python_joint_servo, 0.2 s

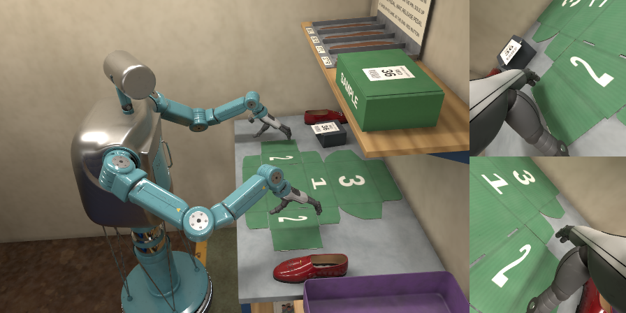R joints 69 29 -57 79 43 -76 37, 630 -195 917, -9 -1 -100, 99 5 -9, 96, tips 15 -36 107, 21 130 107, 4 130 109. L joints 45 29 -13 84 31 -84 5, 594 335 889, -11 1 -99, -99 6 11, 96, tips 15 36 106, 21 -130 107, 4 -130 108. Torso joints 298. Base. Camera 485 -1147 1901, -4 80 -60, 100 -1 -8
right.servo_j([1.203, 0.514, -0.988, 1.378, 0.747, -1.328, 0.639])
right.gripper.move(0.096)
right.move_thumb(0.015, -0.036, 0.107)
right.move_index(0.021, 0.130, 0.107)
right.move_middle(0.004, 0.130, 0.109)
left.servo_j([0.777, 0.499, -0.227, 1.458, 0.542, -1.468, 0.088])
left.gripper.move(0.096)
left.move_thumb(0.015, 0.036, 0.106)
left.move_index(0.021, -0.130, 0.107)
left.move_middle(0.004, -0.130, 0.108)
torso.move(0.298)
base.move(0.000, 0.000, 0.000)

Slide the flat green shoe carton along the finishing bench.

right.servo_j([1.186, 0.520, -0.973, 1.224, 0.796, -1.225, 0.503])
right.move_middle(0.004, 0.131, 0.108)
left.servo_j([0.919, 0.417, -0.284, 1.206, 0.512, -1.376, 0.029])
left.move_index(0.021, -0.129, 0.107)
